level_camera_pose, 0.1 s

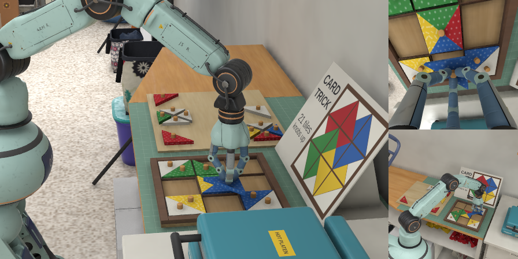R 95 758 1366, 0 100 0, 86 0 -50, 8, tips 0 -12 146, 11 6 146, -10 6 146. Base. Camera 842, 1 42 91, 100 -2 0
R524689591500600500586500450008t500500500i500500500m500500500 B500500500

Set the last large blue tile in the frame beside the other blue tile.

R524691591500600500586500450000t501514492i482489488m518489487
